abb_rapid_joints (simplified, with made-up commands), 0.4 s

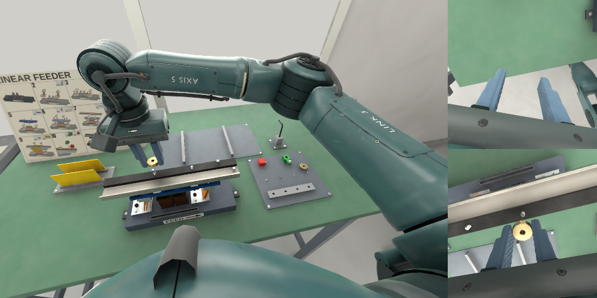R joints 93 -2 -82 83 -87 98 -94, 400 97 186, -1 -1 -100, 2 100 -1, 26. L joints 122 89 -101 118 100 -108 5, 329 413 233, 1 0 -100, -43 -90 -1, 45. Torso joints 377. Base. Head -11 45. Camera 109 -16 488, 69 -14 -71, -19 -98 0
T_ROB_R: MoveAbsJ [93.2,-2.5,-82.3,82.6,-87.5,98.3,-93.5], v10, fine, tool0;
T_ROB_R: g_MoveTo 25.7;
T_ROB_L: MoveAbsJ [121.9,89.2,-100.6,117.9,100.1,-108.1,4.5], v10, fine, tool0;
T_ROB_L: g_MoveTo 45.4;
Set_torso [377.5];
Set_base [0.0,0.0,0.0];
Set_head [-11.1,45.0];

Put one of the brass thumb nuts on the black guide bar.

T_ROB_R: MoveAbsJ [92.7,-3.2,-82.8,81.9,-88.0,97.8,-95.1], v20, fine, tool0;
T_ROB_R: g_MoveTo 15.0;
Set_base [0.1,0.0,0.0];
